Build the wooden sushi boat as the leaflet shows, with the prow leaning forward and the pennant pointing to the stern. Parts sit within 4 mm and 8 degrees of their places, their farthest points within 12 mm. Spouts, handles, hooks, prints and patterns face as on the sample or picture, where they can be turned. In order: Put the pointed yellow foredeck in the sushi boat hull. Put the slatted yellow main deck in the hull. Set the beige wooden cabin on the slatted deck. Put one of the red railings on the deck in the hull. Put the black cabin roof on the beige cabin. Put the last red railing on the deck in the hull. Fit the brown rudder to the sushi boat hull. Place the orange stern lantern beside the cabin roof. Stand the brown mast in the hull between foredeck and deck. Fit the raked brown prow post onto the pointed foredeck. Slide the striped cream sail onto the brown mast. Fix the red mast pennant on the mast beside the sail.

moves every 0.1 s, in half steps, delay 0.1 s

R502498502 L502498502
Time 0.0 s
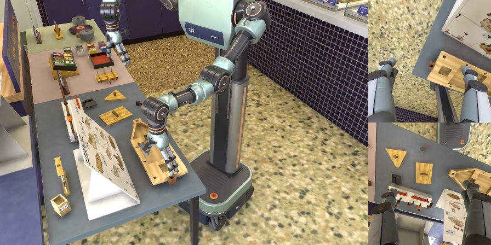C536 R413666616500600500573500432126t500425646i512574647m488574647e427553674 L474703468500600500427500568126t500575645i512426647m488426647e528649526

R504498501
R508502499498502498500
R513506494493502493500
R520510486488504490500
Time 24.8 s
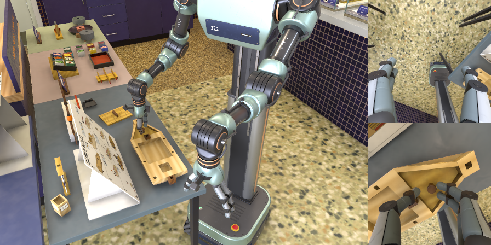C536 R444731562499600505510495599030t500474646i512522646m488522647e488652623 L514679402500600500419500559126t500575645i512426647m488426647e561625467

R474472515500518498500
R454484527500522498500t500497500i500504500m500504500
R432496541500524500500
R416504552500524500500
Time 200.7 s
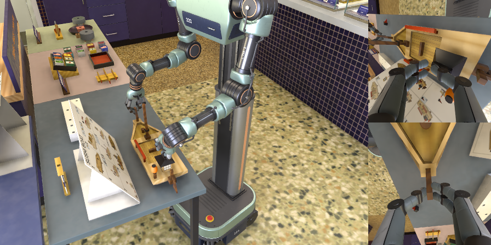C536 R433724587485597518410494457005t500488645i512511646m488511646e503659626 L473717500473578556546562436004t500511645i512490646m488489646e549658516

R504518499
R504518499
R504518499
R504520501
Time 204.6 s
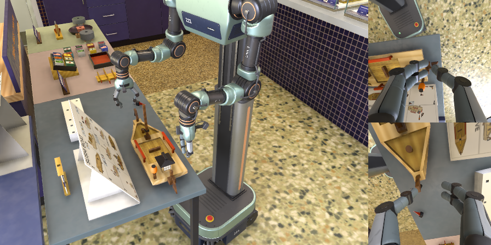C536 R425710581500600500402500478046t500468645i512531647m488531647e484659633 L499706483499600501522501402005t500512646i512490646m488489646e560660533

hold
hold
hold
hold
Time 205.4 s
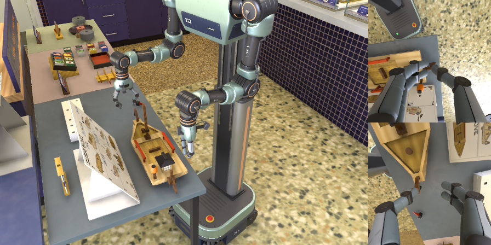C536 R424710576500600500403500474046t500468645i512531647m488531647e481659631 L502706481499600500525500403005t500512646i512490646m488489646e560660534

B518497556
B521497565
B523497572
B524497575
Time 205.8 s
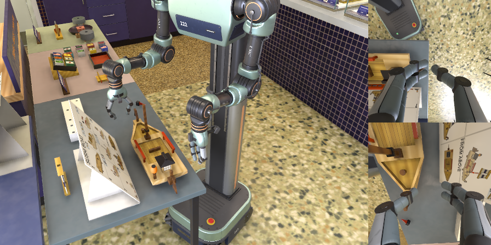C536 R420710551500600500410500457046t500468645i512531647m488531647e467659615 L514706471500600500542500409005t500512646i512490646m488489646e562660533

B524497577
B523497572
L503498504 B521497565
B518497556
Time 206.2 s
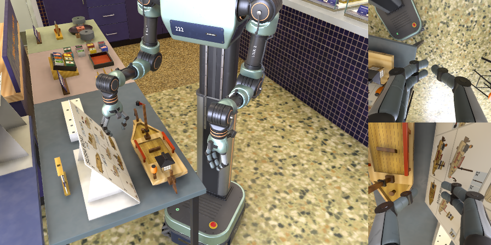C536 R422710521500600500421500439046t500468645i512531647m488531647e454659593 L531706463499600500561501420005t500512646i512490646m488489646e564660534

B514498545
B510499532
B505499516
hold
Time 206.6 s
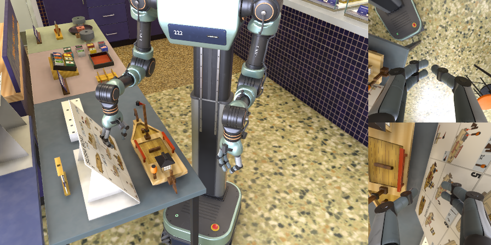C536 R425710507500600500427500432046t500468645i512531647m488531647e450659583 L539706460499600500568501427005t500512646i512490646m488489646e565660535

hold
hold
hold
hold
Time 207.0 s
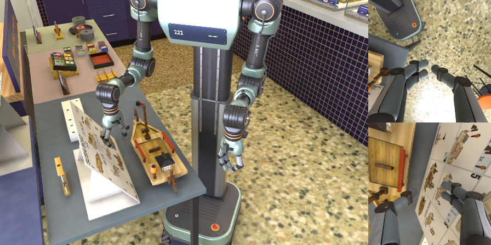C536 R425710508500600500427500432046t500468645i512531647m488531647e450659583 L539706461499600500568500427005t500512646i512490646m488489646e565660535

hold
hold
hold
hold
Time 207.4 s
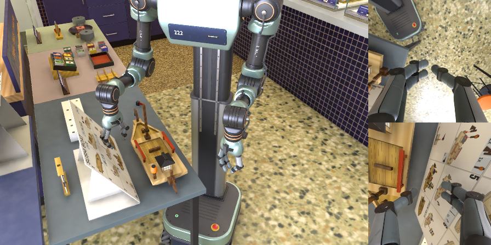C536 R425710507500600500427500432046t500468645i512531647m488531647e450659583 L539706460499600500568500427005t500512646i512490646m488489646e565660535

hold
R494492501
R486484499500502500500
R473468499500504500500
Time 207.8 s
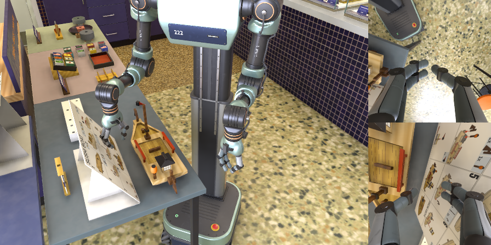C536 R424709507500600500427500432046t500468645i512531647m488531647e448659583 L539706461499600500568500427005t500512646i512490646m488489646e565660535

R464452501500504500500
R456432504500506500500
R452416505500508500500
R450410505500508500500
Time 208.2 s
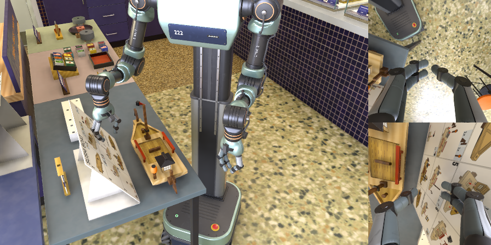C536 R415696508500600500424500435046t500468645i512531647m488531647e433655583 L538706460499600500568500427005t500512646i512490646m488489646e565660535

R450410503498508500500
R445410500500508502500
R438416495500508502500
R430434485500508500500
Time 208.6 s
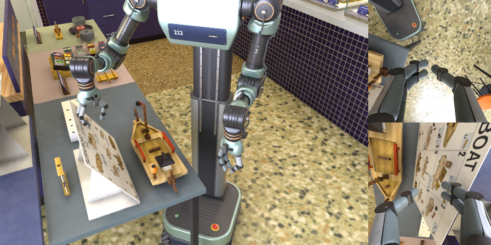C536 R403678507499600499420499440046t500468645i512531647m488531647e412644582 L538706461499600500568500427005t500512646i512490646m488489646e565660535

R424458475500508500500
R416478465500508500500
R411496460498508500500
R417516460498508502500
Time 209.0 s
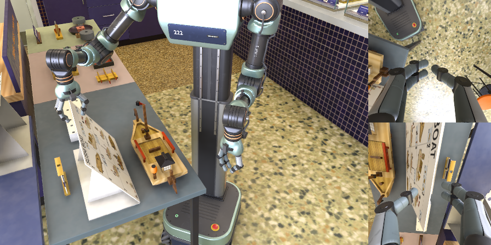C536 R385673501500600499417499445046t500468645i512531647m488531647e404638575 L538706461500600500568500427005t500512646i512490646m488489646e565660535

R426532463498506502500
R444554470498506502500
R455574478498508502500
R466590482500508502500
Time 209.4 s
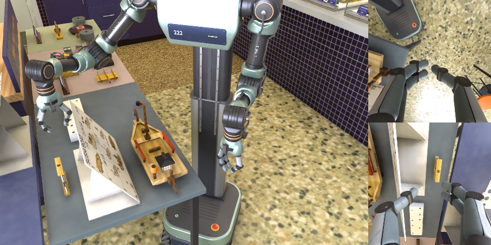C536 R372683494499600499414499449046t500468645i512531647m488531647e406639565 L538706460500600500568500427005t500512646i512490646m488489646e565660535

R475596484499508504500
R481600485499508504500
R484600489498508502500
R488586492498506502500
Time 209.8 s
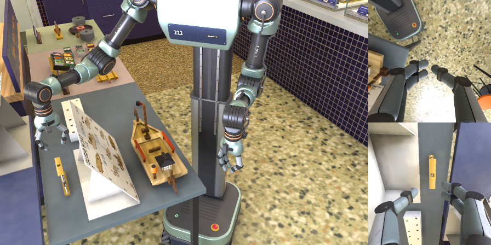C536 R366704490499600499411498455046t500468645i512531647m488531647e411642558 L538706461499600500568500427005t500512646i512490646m488489646e565660535

R493570497498506502500
R498546498
R500528500
R502512500
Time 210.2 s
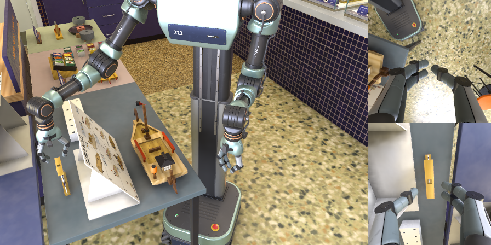C536 R365715490498600499410498457046t500468645i512531647m488531647e413643554 L538706461499600500568500427005t500512646i512490646m488489646e565660535

R502502502
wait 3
R502496502
hold
R502496502
R502496502
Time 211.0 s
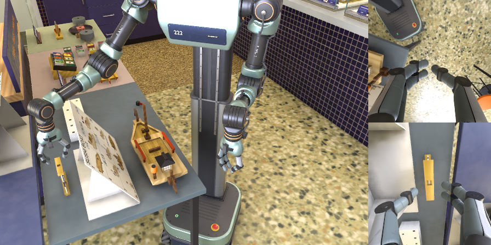C536 R365716490498600498410497457046t500468645i512531647m488531647e413643554 L538706461499600500568500427005t500512646i512490646m488489646e565660535

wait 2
R504506499502502500500
R505518495
R505532495
R504540497t500503500i500497500m500497500
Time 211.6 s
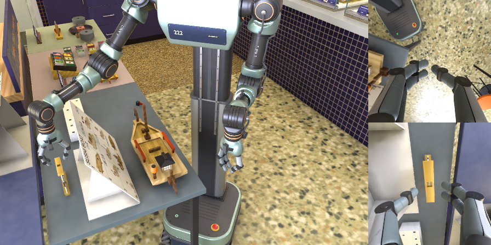C536 R365720489498600499409498458046t500468645i512531647m488531647e414642551 L538706461500600500568500427005t500512646i512490646m488489646e565660535

R502534500t500505499i500496499m500496499
R502526502t500503500i500497500m500497500
R502512502t500506499i500495499m500496499
R502502502t500511497i500491498m500491498
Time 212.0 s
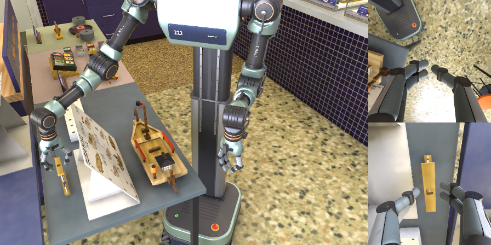C536 R365726489498600499409498458039t500472645i512528646m488528646e415642547 L538706460500600500568500427005t500512646i512490646m488489646e565660535

Rt500499500i500500501m500500501
Rt500501501i500498501m500498501
Rt500507502i500492501m500492501
Ri500488500m500489500
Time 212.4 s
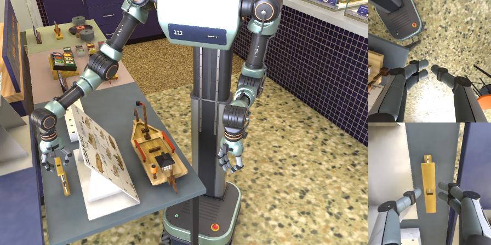C536 R365726489498600499409498458030t500476645i512523647m488524647e415642547 L538706461499600500568500427005t500512646i512490646m488489646e565660535

Rt500505500i500495500m500495500
Rt500505498i500495499m500495499
Rt500514494i500489496m500490496
Rt500523489i500482493m500483493
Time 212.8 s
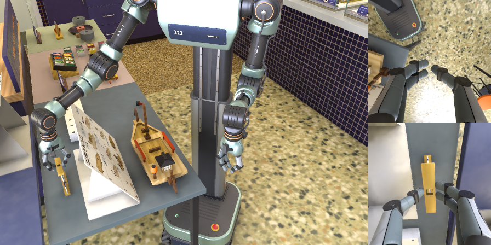C536 R365726489498600499409498458018t500482645i512517647m488518646e415642547 L538706461499600500568500427005t500512646i512490646m488489646e565660535

Ri500482492m500483493
Rt500523489i500481492m500482493
hold
hold
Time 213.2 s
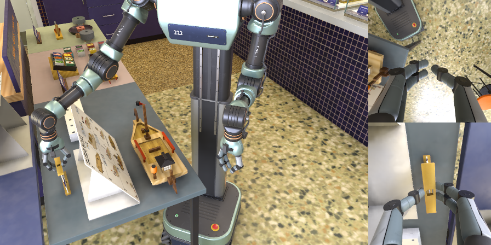C536 R365726489498600499409498458016t500483645i512517646m488517646e415642547 L538706461499600500568500427005t500512646i512490646m488489646e565660535

R502486502m500482493
R500476502500502502500
R497460507500512502500
R491448516500522500500
R476438535500530500500
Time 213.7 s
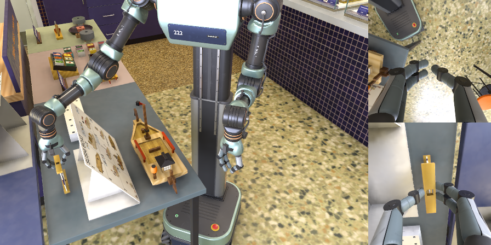C536 R365720489497600500407497463016t500483645i512517646m488517646e414642552 L538706460499600500568500427005t500512646i512490646m488489646e565660535

R461432554500532500500
R450434568500532500500
R446438573500528500500
R441440578500528500500
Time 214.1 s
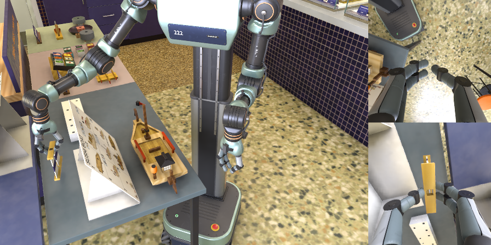C536 R356707501497600500401497484016t500483645i512517646m488517646e405638565 L538706461499600500568500427005t500512646i512490646m488489646e565660535

R443442576500530500500
R443444576500530500500
R443446578500528500500
R443448578500526500500
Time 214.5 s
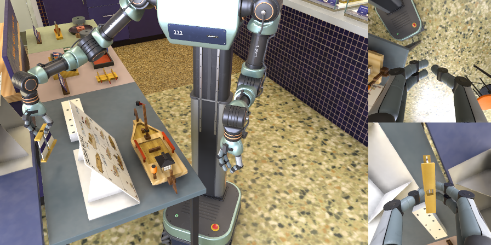C536 R343696516497600501400497505016t500483645i512517646m488517646e396628578 L538706461499600500568500427005t500512646i512490646m488489646e565660535

R445450575500526500500
R449460566500528500500
R461474554500528500500
R478490535500524500500
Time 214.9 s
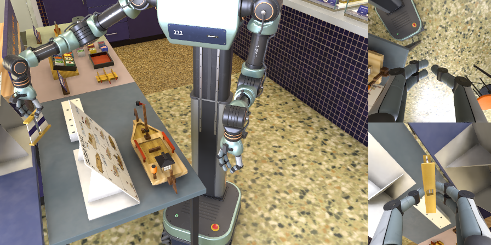C536 R332687531497600501403497524016t500483645i512517646m488517646e390618586 L538706461499600500568500427005t500512646i512490646m488489646e565660535

R489498518500520500500
R499502506500512500500
hold
hold
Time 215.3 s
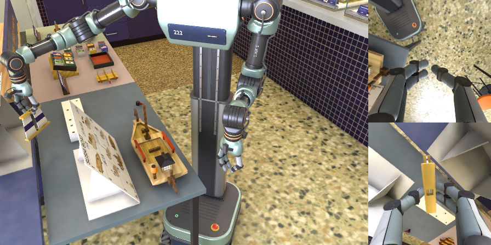C536 R329687534498600501407497536016t500483645i512517646m488517646e390617586 L538706461499600500568500427005t500512646i512490646m488489646e565660535

hold
hold
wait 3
B498503497
Rt500522490i500481492 B494512490
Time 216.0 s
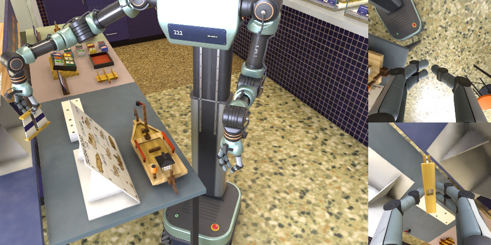C536 R329687534498600502407497536016t500483645i512517646m488517646e390617586 L538706461500600500568500427005t500512646i512490646m488489646e565660535

R507496503 B489525479
B483539469
B478549460
R515486503 B475556455
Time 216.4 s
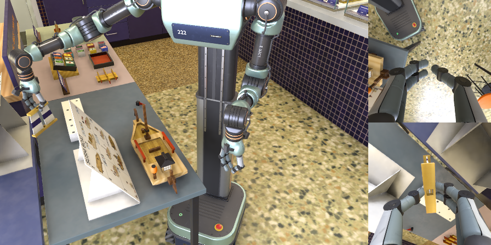C536 R339689548498600502409498542016t500483645i512517646m488517646e407617599 L542706460500600500563500422005t500512646i512490646m488489646e579660532

B475558453
B476557454
B478552457
B482542464
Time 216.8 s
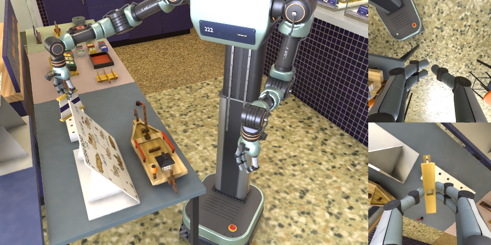C536 R366687573498600502416497553016t500483645i512517646m488517646e438617613 L556706459499600500552500415005t500512646i512490646m488489646e598660525

B486531473
B492518485
hold
hold
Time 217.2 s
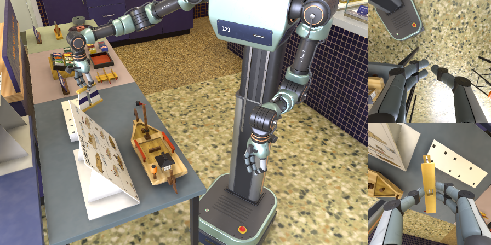C536 R379686584497600502419497559016t500483645i512517646m488517646e450617618 L561706457499600500546501411005t500512646i512490646m488489646e605660522

hold
hold
hold
hold
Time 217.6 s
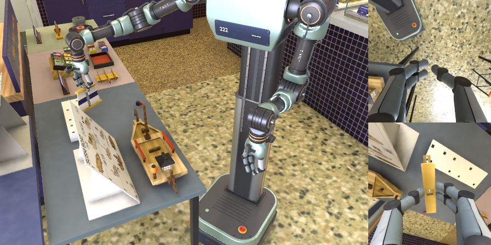C536 R377688584499600502419498559016t500483645i512517646m488517646e449617618 L559706458500600500546500411005t500512646i512490646m488489646e605660522

hold
hold
hold
hold
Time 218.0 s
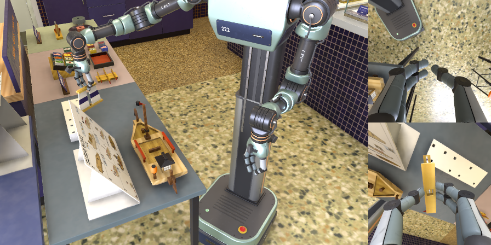C536 R378687584498600502419497559016t500483645i512517646m488517646e450617618 L560706458499600500546500411005t500512646i512490646m488489646e605660522

R502488500500498500500
R506472499500494500500
R508450499500488502500
R511434492500482502500
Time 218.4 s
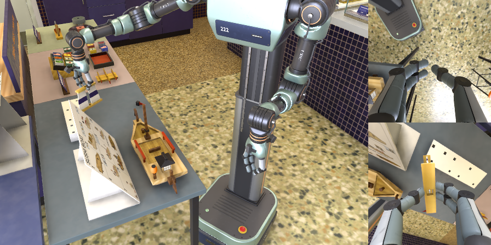C536 R378684584498600502418497557016t500483645i512517646m488517646e449614620 L560706458500600500546500411005t500512646i512490646m488489646e605660522

R516420479500476500500
R524414465500472500500
R535422447500468500500
R546438432500468500500
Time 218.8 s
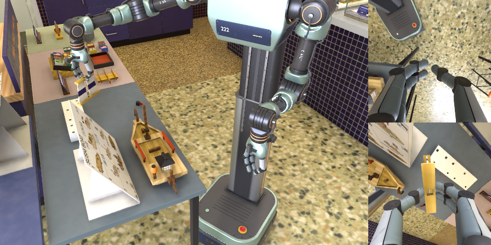C536 R381668578497600502409496541016t500483645i512517646m488517646e447605624 L560706458500600500546500411005t500512646i512490646m488489646e605660522

R554456417500468500500
R557472412500470500500
R563482411500472500500
R572486415500472500500
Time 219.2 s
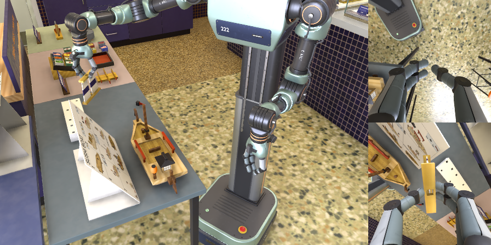C536 R391661561496600501402496520016t500483645i512517646m488517646e447614617 L560706458500600500546500411005t500512646i512490646m488489646e605660522

R586490427500470500500
R595490444498468500500
R607488462498468500500
R610490479500470500500
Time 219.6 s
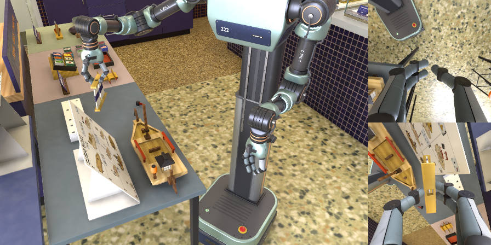C536 R408659546495600500400495498016t500483645i512517646m488517646e450621614 L560706458500600500546500411005t500512646i512490646m488489646e605660522

R613490497500472500500t500521490i500480491m500481492
R611492508500476498500
R612494514500478498500
R609496516500480498500
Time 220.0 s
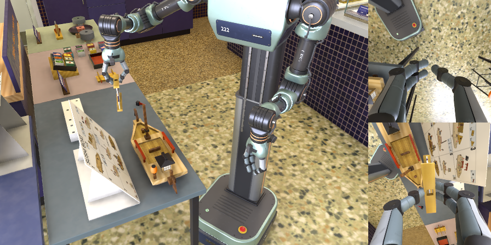C536 R431657545495600499402495478016t500483645i512516646m488517646e451616622 L560706458500600500546500411005t500512646i512490646m488489646e605660522

R594502515500480498500
R578506512500478498500
R550510507500480498500
R527510505500484500500
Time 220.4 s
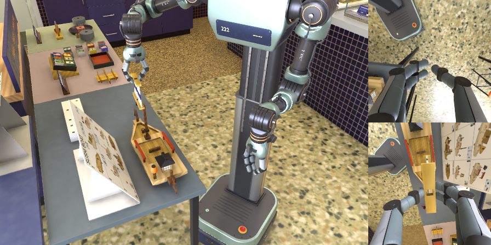C536 R449658548495600498407495464016t500483645i512516646m488517646e452611628 L560706458500600500546500411005t500512646i512490646m488489646e605660522

R511506502500492500500
hold
R502498502500500498500
R502498502
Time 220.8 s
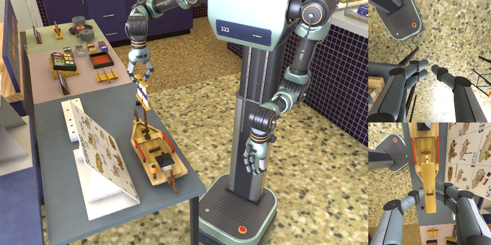C536 R451660548495600498409495459016t500483645i512516646m488517646e452611628 L560706458500600500546500411005t500512646i512490646m488489646e605660522

hold
hold
hold
R502504500
R502510500502500502500
